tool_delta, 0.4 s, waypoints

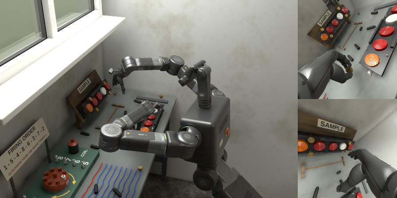R -161 897 1647, 0 100 0, -53 0 85, 96, tips 15 -15 121, 21 109 123, 4 109 124, -12 109 120, -28 107 101. L -58 1030 1406, -1 100 1, 70 1 -71, 16, tips 15 -29 124, 24 -59 126, 6 -61 125, -10 -42 56, -22 -42 51. Base. Camera 1132, 1 51 86, 100 -2 0

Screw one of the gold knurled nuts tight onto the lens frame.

R499500500t500499500i500501499m500500501l500501499 L600506500499500500485t501486496i498508498m500505498r500500500l501500501 B500500500
